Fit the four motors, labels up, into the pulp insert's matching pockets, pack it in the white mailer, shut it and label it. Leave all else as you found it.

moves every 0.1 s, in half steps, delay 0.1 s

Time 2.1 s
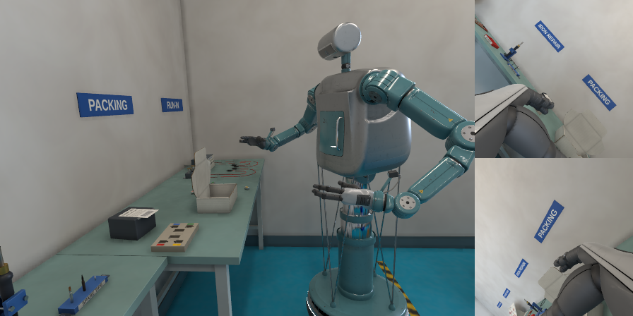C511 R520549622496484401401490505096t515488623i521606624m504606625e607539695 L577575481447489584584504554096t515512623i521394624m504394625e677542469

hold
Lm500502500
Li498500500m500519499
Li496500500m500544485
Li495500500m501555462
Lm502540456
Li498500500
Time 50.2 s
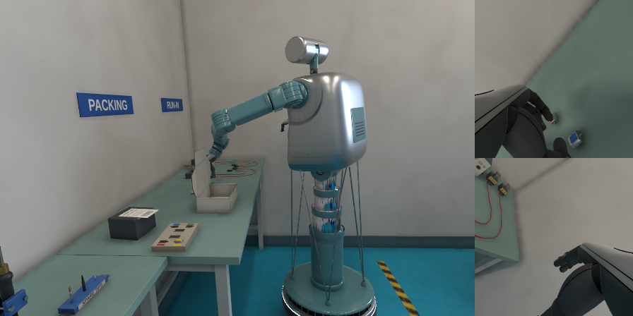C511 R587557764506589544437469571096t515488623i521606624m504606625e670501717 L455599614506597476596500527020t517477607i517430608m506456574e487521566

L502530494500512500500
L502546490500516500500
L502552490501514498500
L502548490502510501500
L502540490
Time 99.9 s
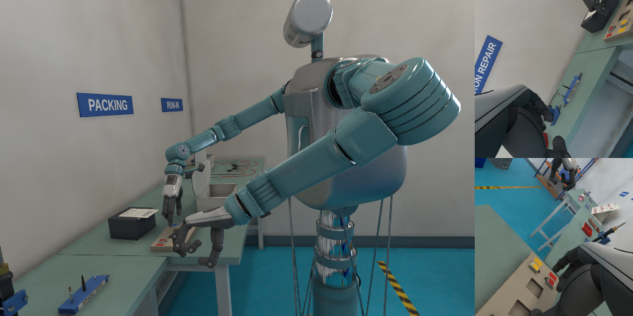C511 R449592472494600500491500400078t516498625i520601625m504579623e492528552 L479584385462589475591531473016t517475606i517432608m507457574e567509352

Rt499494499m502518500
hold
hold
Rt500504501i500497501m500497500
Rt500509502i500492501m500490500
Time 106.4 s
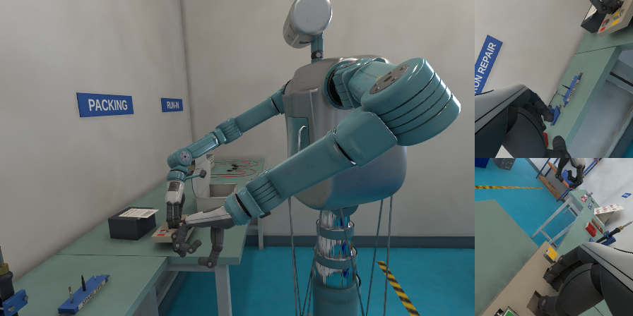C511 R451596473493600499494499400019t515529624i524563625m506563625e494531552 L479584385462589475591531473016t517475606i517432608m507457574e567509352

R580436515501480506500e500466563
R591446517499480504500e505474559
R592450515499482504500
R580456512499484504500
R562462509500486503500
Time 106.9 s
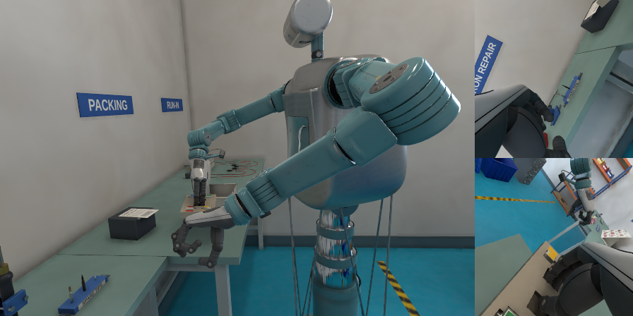C511 R474579476487599498512499401019t515529624i524563625m506563625e494521570 L479584385462589475591531473016t517475606i517432608m507457574e567509352

R533478506
R510492502500496500500
hold
hold
B500499499
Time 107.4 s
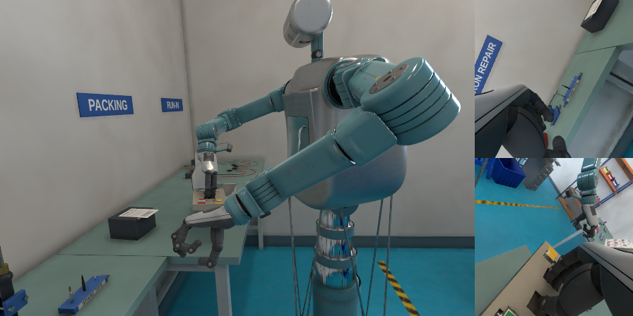C511 R478576477486599497517499401019t515529624i524563625m506563625e494520571 L479584385462589475591531473016t517475606i517432608m507457574e567509352

B498492495
R500500500 B494481487
B489469477
B485458469
B483449463
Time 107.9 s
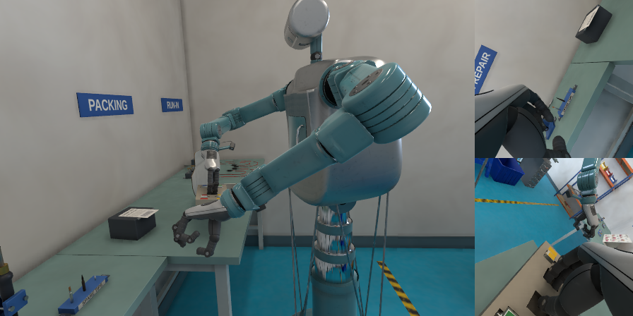C511 R480576497486599498510500401019t515529624i524563625m506563625e502520590 L475584405461589478589531467016t517475606i517432608m507457574e561509367

B481444459
B481443458
B481446460
B483451464
B486459470
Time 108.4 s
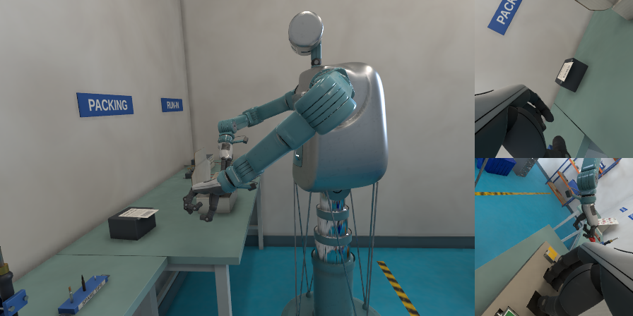C511 R489576541486599500496499400019t515529624i524563625m506563625e521520626 L471584451458589483584531455016t517475606i517432608m507457574e551509397

B490470477
B494483486
hold
hold
hold
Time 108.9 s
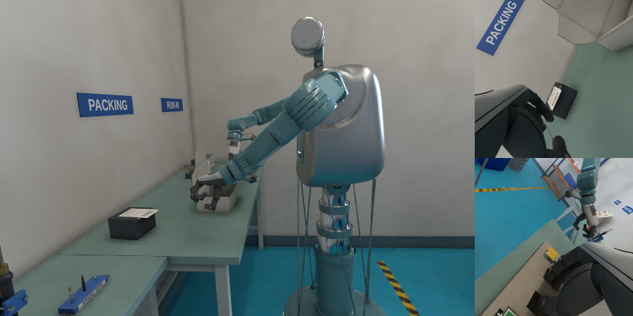C511 R495576558486599501490499401019t515529624i524563625m506563625e535520645 L471584469457589486581531450016t517475606i517432608m507457574e547509414

hold
hold
hold
hold
R473514493
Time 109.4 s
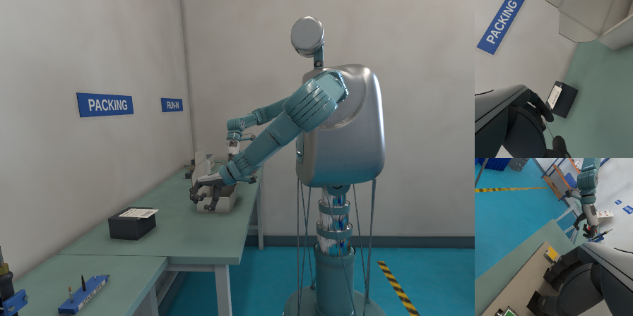C511 R494576558486599501490499401019t515529624i524563625m506563625e534520644 L471584469457589486581531450016t517475606i517432608m507457574e547509414

R448528488500502500500
R435534484
R437532485500502500500
R462520491
R488506496
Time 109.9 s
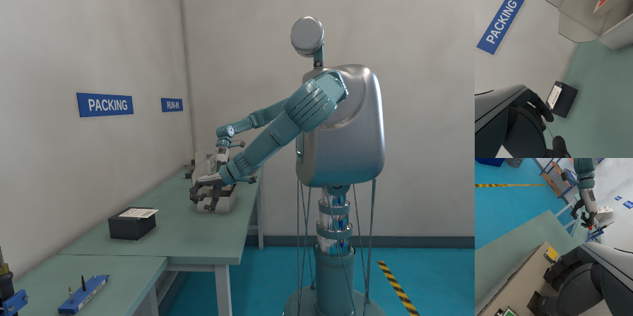C511 R481583555487599501489500401019t515529624i524563625m506563625e530524634 L471584469457589486581531450016t517475606i517432608m507457574e547509414

hold
hold
R487512501500500497500
R474528502499500494500
R477542501499500494500
R486550500501500496500
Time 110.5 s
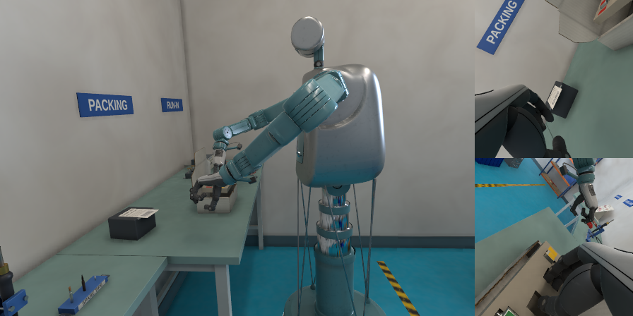C511 R477587555489599500489499401019t515529624i524563625m506563625e529527630 L471584469457589486581531450016t517475606i517432608m507457574e547509414

R490554500500500497500
R494554501500500497500
R497550500
R497542500501500498500
R497532500
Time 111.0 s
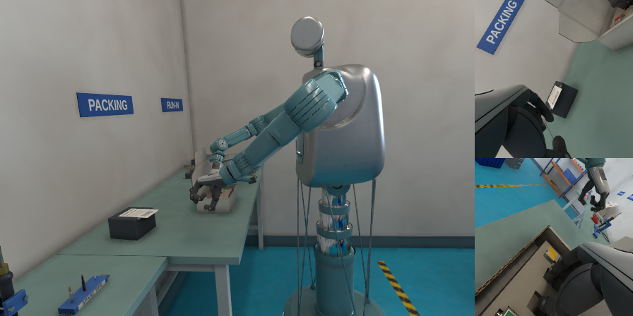C511 R475601555492600500489499401019t515529624i524563625m506563625e530534624 L471584469457589486581531450016t517475606i517432608m507457574e547509414

R497522500
hold
R500502500
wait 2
Rt500506499i499497499m500497499
Rt500499500i500499500m500499500
Ri500501500m500501500
R499502502498500499500t500499500i500502500m500502500
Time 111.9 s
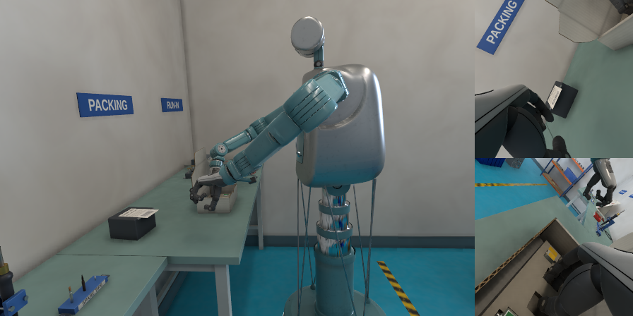C511 R475605555492600500489500401022t515527625i524563625m506564626e530535622 L471584469457589486581531450016t517475606i517432608m507457574e547509414

Rt500499500i500503500m500503500
R500502500t500497500i500504500m500503500
hold
Rt500496500
hold
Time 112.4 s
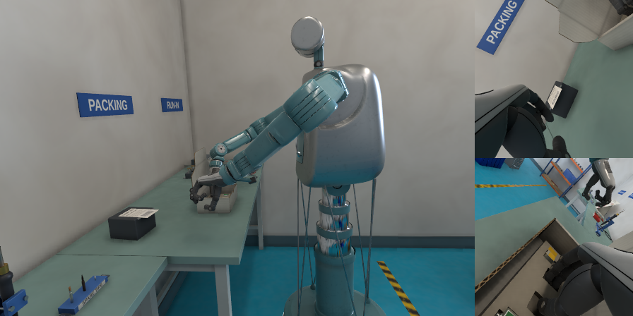C511 R475605555493600500489499401027t515525624i524567625m506567626e530535622 L471584469457589486581531450016t517475606i517432608m507457574e547509414

Rt500497500
hold
Rt501498500
hold
hold
Ri500501500
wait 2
Rt500500501
Rt500502500m500501499
Rt500503499i500499500m500500499
Rt500503500i500501500m500501500
Lt500501501i500499502m499500501
Ri500501500 Lt501506509i499491511m499499512
Lt501518517i501478517m498488533
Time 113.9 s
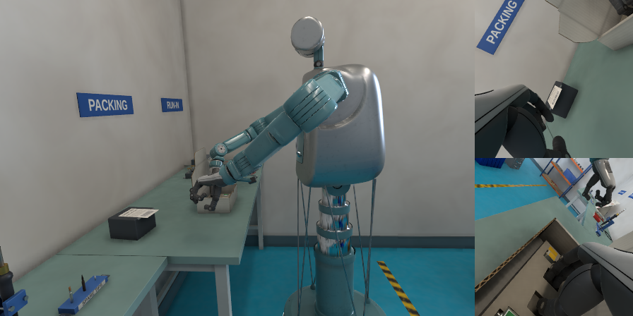C511 R475605555493600500489499401028t515525624i524568625m506568625e530535622 L471584469457589486581531450016t517475607i517431608m506457574e547509414

R499502502 Lt501528515i502472513m498461546
Re496494502 Lt499529507i504477505m499441536
Li504489500m500457518
R500502500500500500500t499499500 Lt498509499i503493499m500476502
Lt498504499m500489499
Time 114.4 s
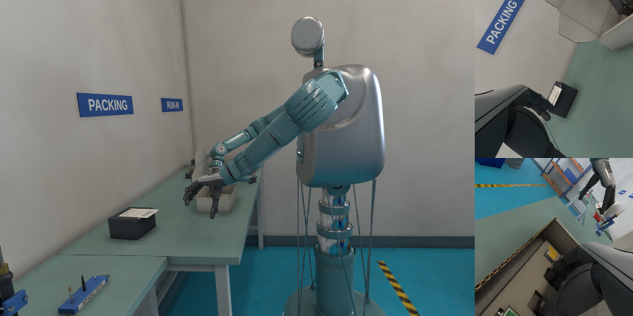C511 R475605555493600500489499401027t516526625i524569625m506568625e530534622 L471584469457589486581531450094t517509624i520398625m504402626e547509414

hold
Lm500496500
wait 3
Rt499498500
Ri500499501
hold
hold
Rt500501500
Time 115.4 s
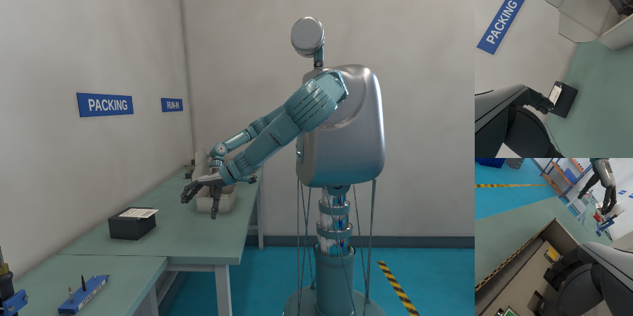C511 R475605555493600500489499401028t515525624i524567626m506568625e530534622 L471584469457589486581531450096t515512623i521394624m504394625e547509414

hold
Ri500501499
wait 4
Rt501499500
hold
hold
R503472500
R508442499501500506500i500500501
R521418498502500514500
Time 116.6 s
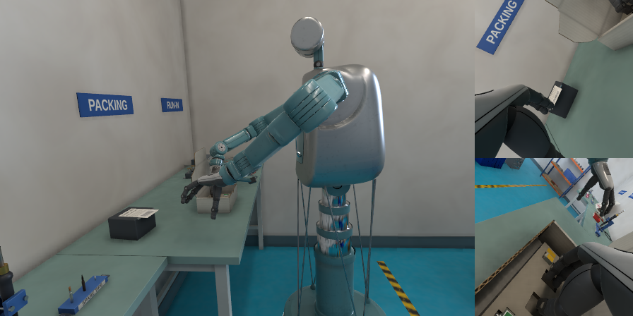C511 R476599555491600500489500401028t516525624i524569625m506568625e530532626 L471584469457589486581531450096t515512623i521394624m504394625e547509414

R535412495502500518500
R534428497501500516500
R524454497500500510500t499500500
R511478498499500504500i500500499
hold
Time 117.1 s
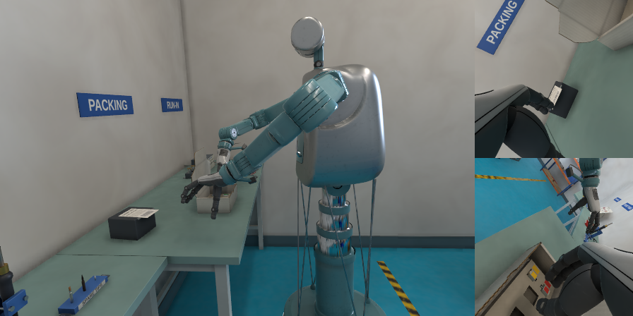C511 R482584554479598502489499401028t515525624i524568626m506568625e531524636 L471584469457589486581531450096t515512623i521394624m504394625e547509414

hold
hold
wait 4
Rt500497501i500504502m500502501
Rt500487502i500514503m500511502
Rt500476501i498528501m499521502
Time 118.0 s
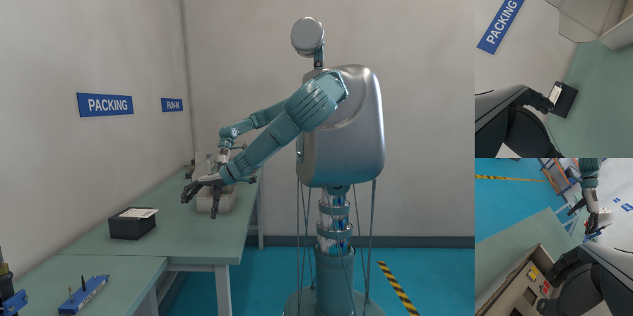C511 R482583554479598502489499401032t515523625i524571626m506570626e531524636 L471584469457589486581531450096t515512623i521394624m504394625e547509414

Rt501471499i497529498m498526501
Rm498526498
Rt501487498i499510497m499517498
Rt500492498m500510498
Ri500503499m500504499
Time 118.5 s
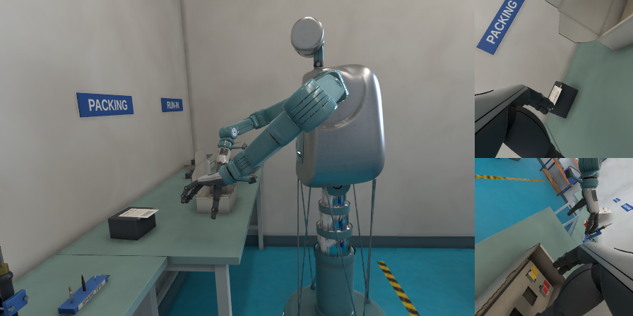C511 R482583554479598502489499401095t516492624i521603625m504603626e531524636 L471584469457589486581531450096t515512623i521394624m504394625e547509414

hold
hold
hold
hold
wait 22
R501480516t500503501i500497501m500497500 L517476504497512500500t500492501i500507501m500503500
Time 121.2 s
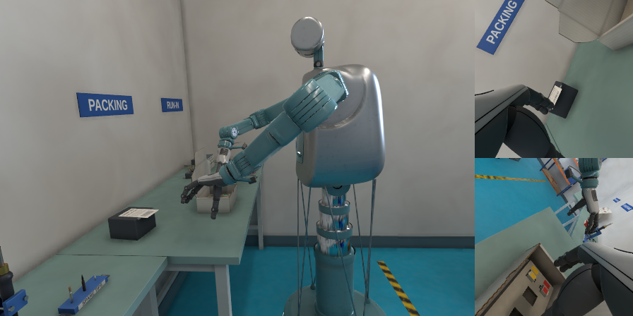C511 R482583554479598502489499401096t515488623i521606624m504606625e531524636 L471584469457589486581531450096t515512623i521394624m504394625e547509414

R505458531t500508501i500492501m500491500e510472534 L535452505496524499500t500487501i500512501m500508500
R516436540494500501500t500511501i500489501m500488500e517462549 L553436493494532498500t500484501i500515501m500512500
R525426542492500501500t500512500i500488500m500488500 L563434483492534497500t500487500i500512500m500512500
R524430536492498501500t500512500i500489500m500488500 L560438481494532498500t500487500i500512500m500512500
R520440531494496501500t499512500i500489500m500488500 L550444484494530498500t500486500i500512500m500512500
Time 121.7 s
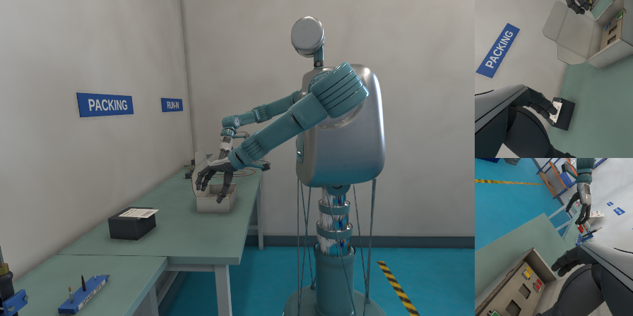C511 R485569563478598498489495401076t516501624i521592625m504593625e535517646 L482571467456589492567527430069t515494624i521412625m504407625e562501408

R518448527494496501500t500514500i500488500m500488500 L543450484494526498500t500486500i500512500m500512500
R514458522493492503500t500513500i500489500m500488500 L536456486493522500500t500489500i500512500m500512500
R512468518494488505500t500511500i500488500m500488500 L530462492494520498500t500493500i500505500m500512500
R510472517495488507500t500509500i500495500m500490500 L527466492494518498500t500499500i500505500m500507500
R510472517495488507500t500502500i500494500m500495500 L526466494496518499500t500498500m500505500
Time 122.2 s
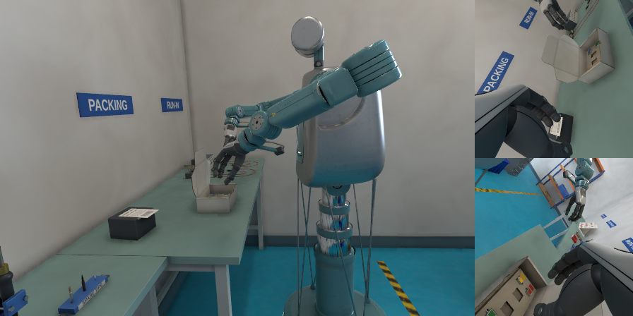C511 R490557569475596490498489401037t515521624i521573626m504572625e542512656 L493557464455589496549521416035t515477624i521428625m504427625e579489407

R511468520493484507500t500503500m500497500 L527456497494520501500t500499500m500501500e529458508
R512462525493482507500t500501500i500498500m500499500 L527448500493522500500t500495499i500504499m500502499
R510460527494482508500t500499500i500499500 L529444503493526500500t500501500i500501500m500501500
R501462537493478510500t500501500i500498500 L524434514493530500500t500497500i500502500m500502500
R487464550492472511500t500505499i500496499m500498499 L513424531493534503500t500502500i500499500m500499500
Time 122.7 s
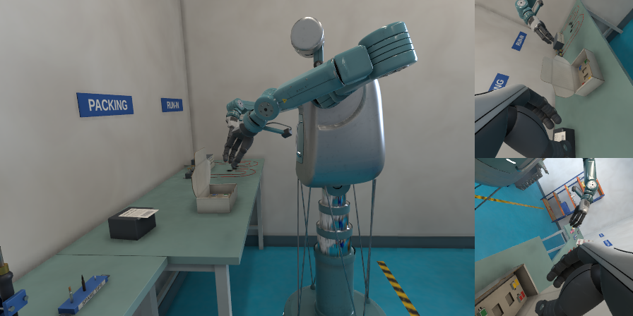C511 R492546576470593479515483403033t515522624i521570626m504569625e548511661 L501543464454589501529516406030t515475624i521432625m504430625e588484408

R467486555492470514500t500501500i500499500m499500500 L493428549493538503500t500500501i500499500m500501500
R448518547494470515500t500501500i500501500e488514486 L470442564495538504500t500501500
R437540534495470514500 L451460570498538503500
R436550528495470514500 L441476574499538504500
R437552527492470514500m501500500 L436492575501538506500
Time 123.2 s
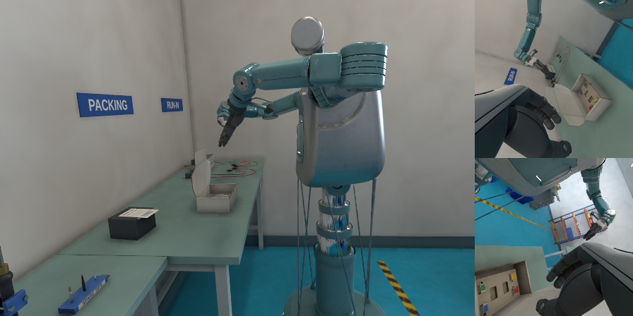C511 R481549586466588466541481411030t515524624i521569625m503569625e546514659 L494529479453588512498512401030t515476624i521431625m504431625e573491407

R439552528492470514500 L434502573504538505500
R444542531492472511500 L432512572507538505500
R450528533491476509500 L432520569507538505500
R467514526494486505500 L432530565507538505500
R486506512 L434538563508536503500e407540574
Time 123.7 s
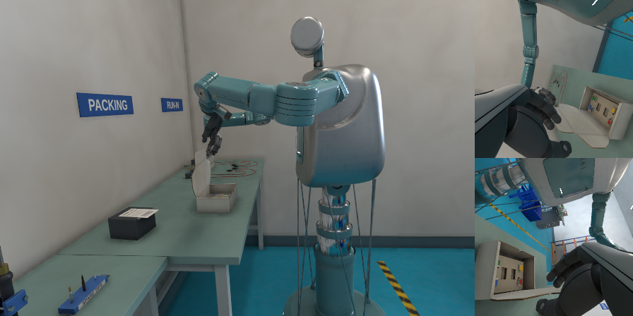C511 R466560594469580449565478427030t515524624i521569625m504569625e531519640 L474533501459585534459516410030t515476624i521431625m504431625e535509421

R497500505502500501500 L436548560509536501500e417536581
L438556557508538503500e422534590
L444568549506538502500
L449578542505536503500
R500500500 L462580530505534503500
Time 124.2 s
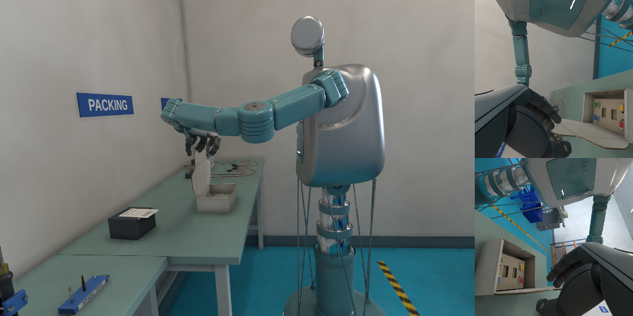C511 R466560594469580449565479427030t515524624i521569625m504569625e531519640 L460549516474581552430521432030t515476624i521431625m504431625e515519446

L479576517502530504500
L491552506500518503500
L496522499499506502500
hold
L498500499
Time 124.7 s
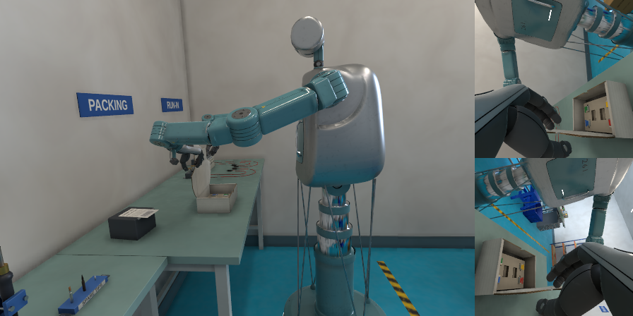C511 R466560594468580450565479427030t515524624i521569625m504569625e531519640 L457560519481580557420521443030t515476624i521431625m504431625e510521458

hold
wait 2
L500500500
Re502516494
Re502524490
Re501522488
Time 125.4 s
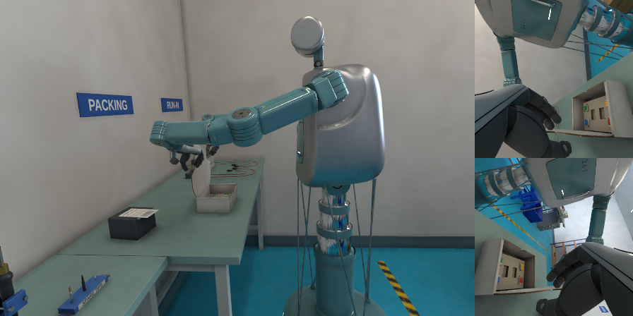C511 R466560594469580449565479427030t515524624i521569625m504569625e531521639 L457560519480580557420521443030t515476624i521431625m504431625e510521458

hold
hold
R500504497 L500504503
R499520487 L504520512
R499538477 L506538523
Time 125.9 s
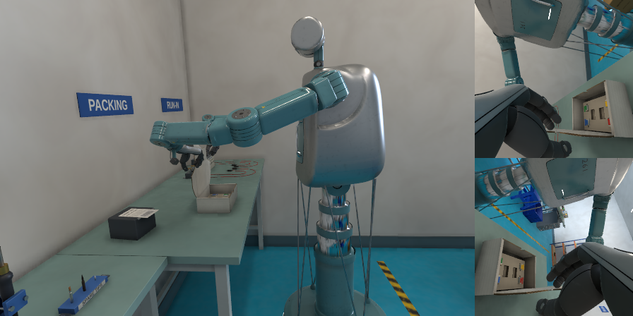C511 R466561593468580450565479427030t515524624i521569625m504569625e531523637 L457562520480580557421521443030t515476624i521431625m504431625e511522459

R500546473 L504546525500498500500
R500542476499504502500 L504544522500494500500
R501532481500516500500 L506530516500484500500e514518480
R504518488502526501500 L508518513500474500500
R506508492500534500500 L509506509500466500500
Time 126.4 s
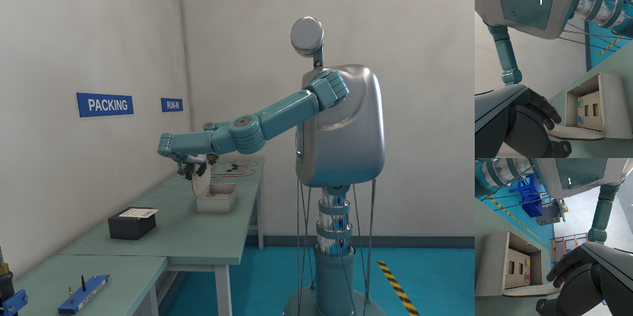C511 R465571588463581453557480420030t515524624i521569625m504569625e535530638 L458571525474580554427521434030t515476624i521431625m504431625e514527457

R507502493499538502500 L510502507500464500500
R510498492499538502500 L511500505500462500500
R510498492500538500500 L512500504500462500500
R510500492500538500500m499500500 L512500504502462501500
R511500491499538502500 L513500506502462501500e524492458
